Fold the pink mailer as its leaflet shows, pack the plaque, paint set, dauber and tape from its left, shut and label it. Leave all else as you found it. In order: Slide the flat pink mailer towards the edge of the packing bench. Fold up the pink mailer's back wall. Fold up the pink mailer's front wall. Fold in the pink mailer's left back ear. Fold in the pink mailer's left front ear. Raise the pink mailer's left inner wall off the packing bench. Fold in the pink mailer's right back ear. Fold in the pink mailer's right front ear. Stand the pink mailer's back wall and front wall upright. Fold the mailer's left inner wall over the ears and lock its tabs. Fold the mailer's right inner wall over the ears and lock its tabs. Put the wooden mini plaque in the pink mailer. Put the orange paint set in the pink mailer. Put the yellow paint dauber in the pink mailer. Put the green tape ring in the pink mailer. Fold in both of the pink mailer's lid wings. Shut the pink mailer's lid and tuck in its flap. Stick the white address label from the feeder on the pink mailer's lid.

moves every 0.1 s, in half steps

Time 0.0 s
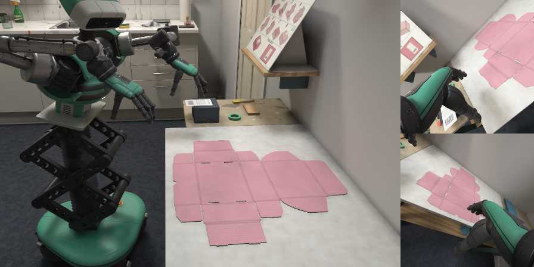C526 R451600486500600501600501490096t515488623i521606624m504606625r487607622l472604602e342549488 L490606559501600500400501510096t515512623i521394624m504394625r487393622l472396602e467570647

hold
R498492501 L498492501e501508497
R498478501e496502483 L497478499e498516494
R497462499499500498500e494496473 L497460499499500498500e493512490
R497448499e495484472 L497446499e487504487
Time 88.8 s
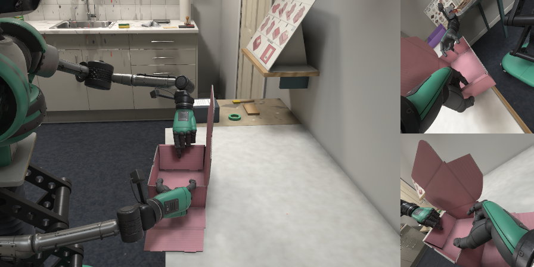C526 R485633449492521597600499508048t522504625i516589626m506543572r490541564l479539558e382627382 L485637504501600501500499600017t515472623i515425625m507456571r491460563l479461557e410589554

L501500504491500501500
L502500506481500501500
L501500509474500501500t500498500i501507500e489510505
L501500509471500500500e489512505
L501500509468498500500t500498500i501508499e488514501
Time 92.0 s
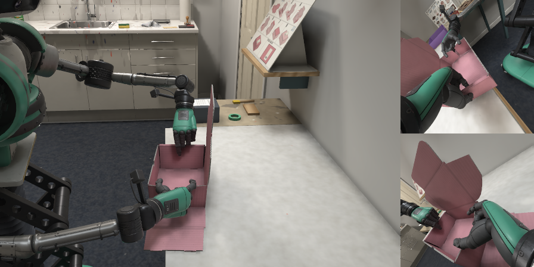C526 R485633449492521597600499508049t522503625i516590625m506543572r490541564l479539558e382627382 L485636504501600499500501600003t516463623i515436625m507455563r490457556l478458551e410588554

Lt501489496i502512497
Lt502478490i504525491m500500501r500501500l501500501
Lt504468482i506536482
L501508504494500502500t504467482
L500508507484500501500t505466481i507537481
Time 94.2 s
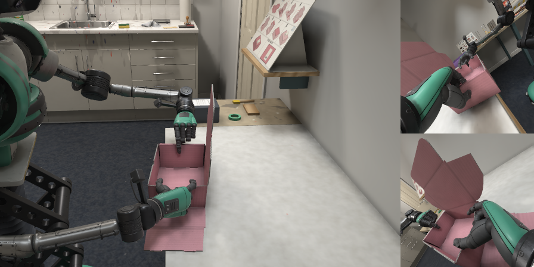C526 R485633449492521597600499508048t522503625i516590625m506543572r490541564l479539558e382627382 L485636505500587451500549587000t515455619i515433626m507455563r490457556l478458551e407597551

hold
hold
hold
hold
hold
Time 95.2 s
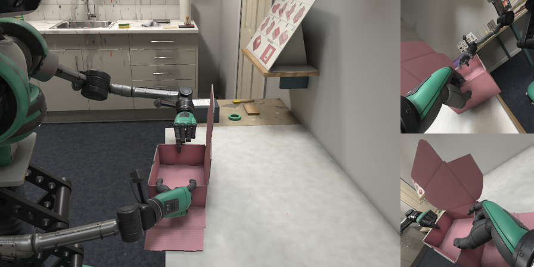C526 R485633449492521597600499508049t522503625i516590625m506543572r490541564l479539558e382627382 L485636505500587451500549587000t516456620i516438624m507455563r490457556l478458551e407597551

L501500497500500500500t504475487i507536481
L502506496510500500500t503482492i505530486
L501514494517500500500t502489496i504523491e500490510
L500518493522500500500t501491497i503518493
L498524494524500500500t500494498i501516494
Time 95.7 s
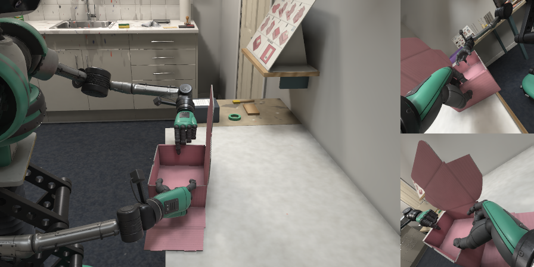C526 R485633449492521597600499508048t522503625i516590625m506543572r490541564l479539558e382627382 L485637505501592462500538592000t518457620i519439625m507455563r490457556l478458551e407595552

L496522493526502502500t499497500i498514495
L498518494526502502500t499498501i499512496
L499518496526500502500t500496499i500510497
L501518497526500502500i501508498
L501518497526500502500i501507498
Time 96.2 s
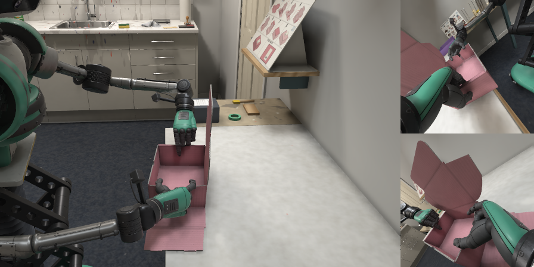C526 R484633449492521597600499508048t522504625i516590625m506543572r490541564l479539558e382627382 L485638504501598480500520598000t516460622i516440624m507455561r490457556l478458551e408592554

L501518497526500502500
L501516497526500502500t500494498i501508498
L501514497523500502500
L500508500508500502500
L501504502497500502500i501507498
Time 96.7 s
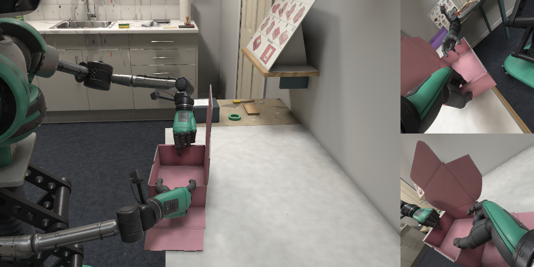C526 R484633449492521597600500508048t522504625i516590626m506543572r490541564l479539558e382627382 L485638504501600495500505600000t516460622i516440624m507455562r490457556l478458551e409590554

L502502503494500502500
L501504502
hold
hold
R498494494500504500500m500500501 Lt500496499i501505499
R498480489500510500500i499502500r500500501l500500501 L501500502t500499500i500501500
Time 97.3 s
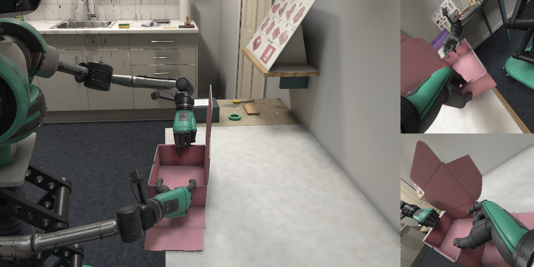C526 R484633448493522597600500507048t520504625i516590625m506543572r490541564l479539558e381627382 L485638504500600493500507600000t516460622i516440625m507455562r490457556l478458551e409590554

R497468485502514499500t495496499i499504500m500500501 L500484500t500501500i500499500
R496464483501512497500m500500501r500500502 L500466500t500500499i500500499
R489474476489506483500i500501500 L500452500t500501500i500500499
R480488470475500471500t500501500 L500450500t500499500i500501500
R473496467468498464500t500501500i500499500 L500450500t500504500i500497500e506476508
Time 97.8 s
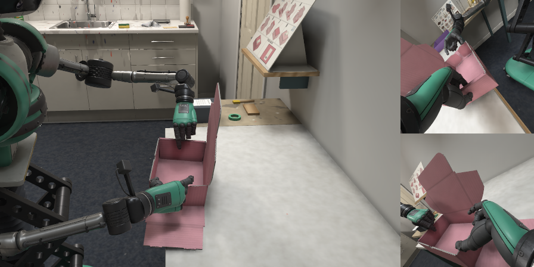C526 R482627443503529596599490500053t515500624i515593625m506543574r490541566l478539559e375624379 L485630504500600493500507600000t515462623i516438624m507455562r490457556l478458551e409587556

R471496469467496462500t500502500i500499500 L501452497500498500500t500515501i500489501m500500502r500500503l500501501
R473496467466496460500t500506501i500496501r500500499 L497466485499482506500t500521502i500483501m500501507r500502506l501502505
R471498469465496463500t500502500i500498500 L494480470498466508500t500523502i500480501m499501509r500501504l500501504
R470498467465496463500t500505500i500497500 L493488461497456509500t500522501i500481500m499501508r500502505l500501503
R470498467467496462500t500499500i500501500 L493488461497454509500m500500505r500501504l501502503
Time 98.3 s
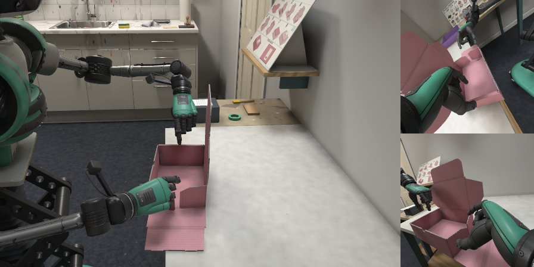C526 R476627434515554583591459511047t515505624i515590626m506543574r490541566l478539559e365619374 L484622499497600492480507598036t515487625i515416626m506457571r490458561l478460555e408585559

R471498469467496462500t500503500i500498500 L492488460495454511500t500509500m500500503r500502503l501502503
R471498469467496462500t500499500i500499500r500500501 L494488458495456511500r500500502
R470500470467496462500t500506500i500495500r499500500 L494490458493456512500r500500502l500500502
R473502470468496464500t500499500i500500499e461470485 L496492459492456513500e496496508
R482500481480498477500i500501500e479474480 L498492458490456514500
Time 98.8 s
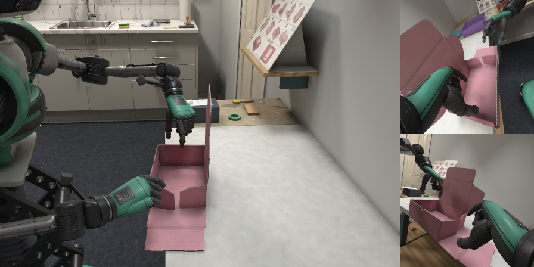C526 R469627426532567567574438527043t515508625i515587626m506543574r490540566l478539559e354613373 L482619489492599486446508584048t515496625i515410625m506457574r490459565l479462558e405586561

R493500493492498491500 L501494458487458516500l500499501
Rt500498500i500501500r501500500 L501496456482462517500
L502502457480462516500
R501500502 L505504458478464517500
L504506456474466518500
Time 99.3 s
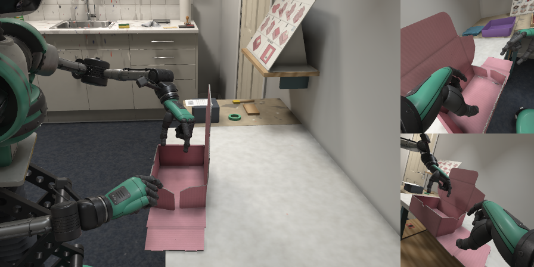C526 R468627424536569563569435532046t515505625i515589625m506543574r490541566l478539559e353611371 L483618477485593466418507556048t515496625i515410625m506457574r490459566l479461560e405588559

L506506455472468519500
L506506455471468517500
L507508457471468517500
L505510453470470516500
L504514449467470515500
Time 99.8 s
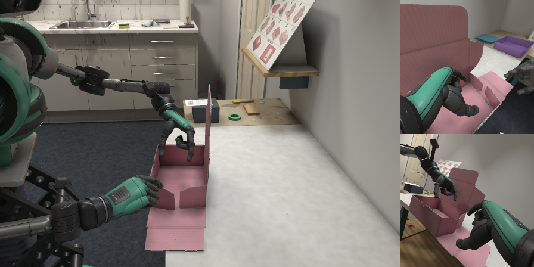C526 R468628424536569563569435532046t515505625i515589625m506543574r490541566l478539559e353611371 L484620464484578439405504530048t515496625i515410625m506457574r490459566l479461560e404595555

L503516445466472514500
L502520438463474510500
L500524432462476509500
L498528429461478507500
L499526431462480504500
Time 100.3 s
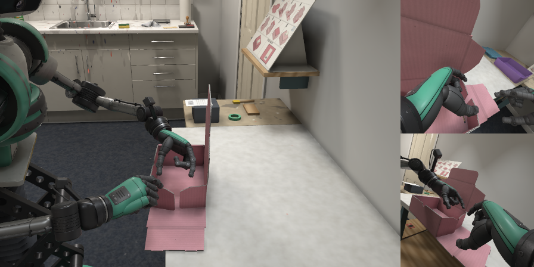C526 R468628424536569563569435532046t515505625i515589625m506543574r490541566l478539559e353611371 L485624447494553415400500508048t515496625i515410625m506457574r490459566l479461560e400608545

L499518455474486501500
L499508481
hold
hold
hold
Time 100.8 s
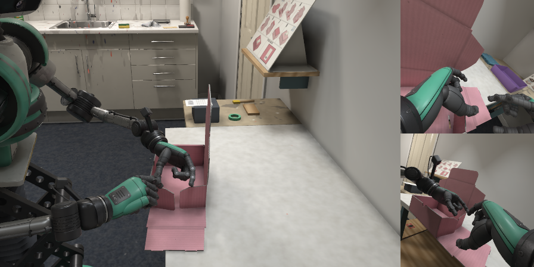C526 R468627424536569563569435532046t515505625i515589625m506543574r490541566l478539559e353611371 L485626441499542409400500502048t515496625i515410625m506457574r490459566l479461560e397614540

hold
R478528489498500487500t500501500i500497500e473486514 L500512500
R455558477495500475500t500507500i500492500m500500499r500500499l501500499e448478533 L500526500500498500500
R443576469493502468500t500501500i500497500m500500501r499500500l501500500e443478548 L497532499
R443574469495502467500t500509500i500491500m500500498r500500498l500500499e457486546 L497530499
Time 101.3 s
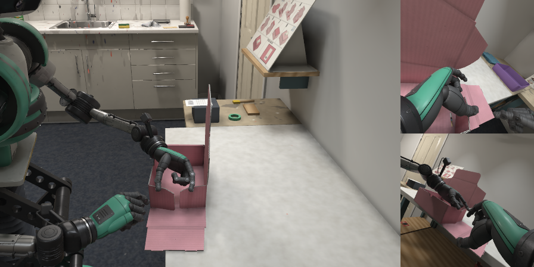C526 R460638420548564560558425533040t515508625i515583625m506543574r490540565l479539559e345608377 L485631441499543409400500501048t515496625i515410625m506457574r490459566l479461560e396614539

R445574469495502467500t500499500i500503500m500500501r500500501l500500501e471492539 L502520506
R449576472495502467500t500498500i500504500e486506543 L501512512
R463582477500502468500e510524544 L500506517t498500500e498492516
R481590486506502469500e535542530 L500508517t497500499i499500500e498490516
R504594495513504472500t500497500i500503500e561558522 Lt496501499e500494510
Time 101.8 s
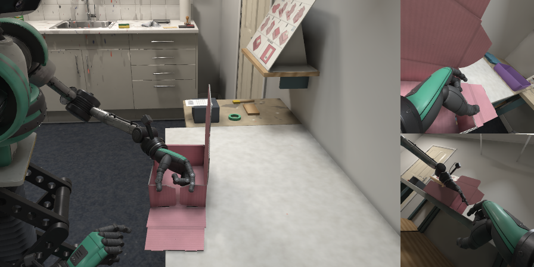C526 R451656414565549558538413531043t515507625i515587625m506543574r490540566l479539559e344611388 L485633444500542409400501501047t518495625i516410625m506457574r490459566l479461560e396613542

R523592502516504477500e578564522 Lt495501499
R546558503511502488500e574552513 Lt494502500
R563522503504500495500e559532498 L499506503t493502500
R569500502
R565494500497500502500 Lt492501500i498500500
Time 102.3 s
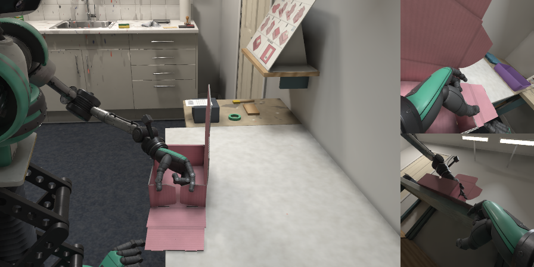C526 R465668414571536560528407523046t515505625i515589625m506543574r490540566l479539560e361623390 L485633444500542409400500501048t518496625i515410625m506457574r490459566l479461560e396613542

R543474495491496508500 Lt492501499
R516452492487492516500
R502434484482486520500e465462430 Lt495501499
R504428481479480519500e480456410 Lt498495500i501505500m500500499r500500499l500500499
R510432483481476518500e504458403 Lt499491500i501509500m500500497r500500497l501500497
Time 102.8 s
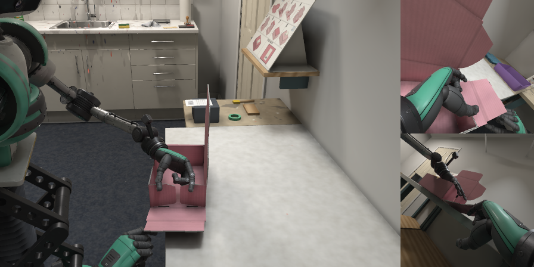C526 R468655411557554561536416540046t515505625i515588626m506543574r490540566l479539560e359617377 L485633444500542409400500501044t518494624i515413626m506457574r490459566l479461559e396613542

R515440487483474514500e524460407 Lt498494500i500506500
R517444489482474512500 Lt497498500i500501500m500500497r500500497
R519442489482472512500 Lt496503500i500497500m500500497r500500497l500500498
R521442495483472511500 Li500496500l500499498
R523442506485470510500 Lt496504500i500496500m500500499r499499499l500499499
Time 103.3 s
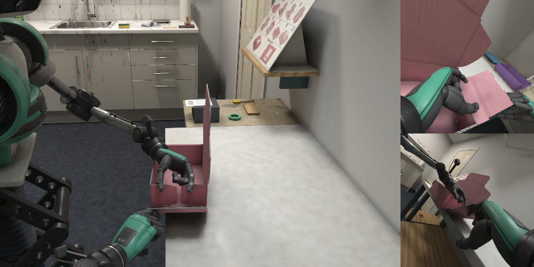C526 R472641409535569563533428561046t515505625i515588626m506543574r490540566l479539560e369607354 L485633444500542409400500501040t519491625i515415626m506456569r491460561l479460555e396613542

R526442521487470506500i500501500e575462440 Lm500500501r499500501l500500501
R529440536489470505500 Lt496504500
R530442545491470504500i500502500 Li500498500m500500502r500500502l500500502
R533446548492470503500 Lm500500502
R530460555494472502500i500502499
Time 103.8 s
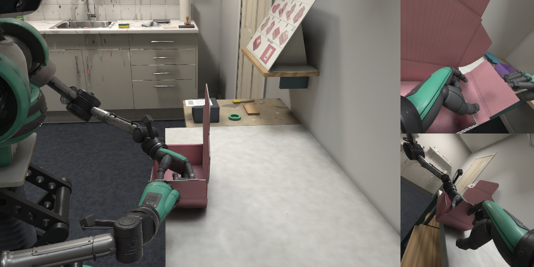C526 R479627419515576563517435574046t515505625i515589626m506543574r490540566l479539560e390599343 L485633444500542409400500501043t519493625i516412626m506457571r490459563l478460557e396613542

R521476553497478499500 Lr500500501
R507504510500492500500e522496500 Lm500500501
R489526459500508500500e467500498 L497502502l501501501
R477544434503518501500e432510503 L493492504503500501500t496503500i500498500m500500501r500500501
R471554435506520498500e421520512 L492480506507500500500t496504500i499497500m500500502r500500502l500500501
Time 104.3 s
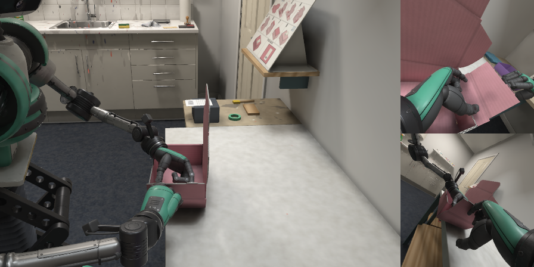C526 R478630417514576563516435575047t515505625i515590625m506543574r490540566l479539560e393598342 L485633444499543410400500501045t518494625i516412626m506457572r490459564l479461558e396613542

R468562442508522497500 L492470510507498500500t497509500i499493500l500500501
R466560450506520498500i500500501 L495470513509500499500t499505499i500496499l500500501
R477540470504512499500 L499480527519500499500t500504499i500496499
R491516487 L505488540530502499500i500499500
Ri500499500 L511496548536500500500
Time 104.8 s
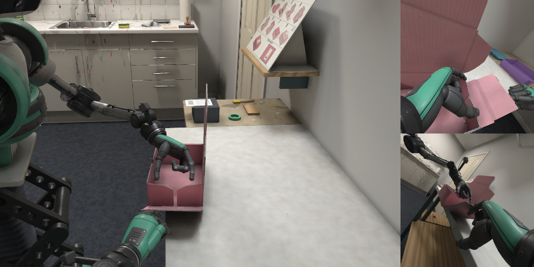C526 R473641407523573565524431568047t515505625i515590626m506543574r490540566l479539560e379603347 L484628452500558419400500500056t515501624i515405625m506457574r490459566l479461559e395611546

R500500500498500501500 L511498548539500500500t500499500i500501500
L508498548539500500500
L508496548539502500500t500498500i500501500
R500500500 L508498548539502500500t500495501i500503501
L509500545539500500500t500498500i500501500
